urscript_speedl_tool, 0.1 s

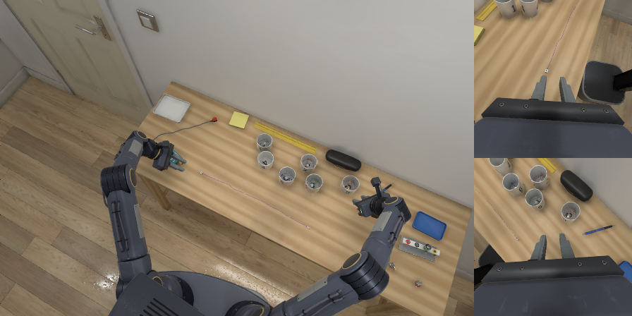R 405 1306 428, -21 87 44, 92 3 39, 26. L -281 1392 619, 67 73 -12, -17 -1 -99, 26. Camera 1502, -3 91 42, 100 4 0

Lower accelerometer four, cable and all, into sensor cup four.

speedl(in_tool([-0.116, -0.124, -0.150, 0.29, 0.23, -0.47]), a=5) # right
rq_move(195) # right
speedl(in_tool([-0.025, -0.050, 0.170, -0.10, 0.07, 0.16]), a=5) # left
rq_move(194) # left
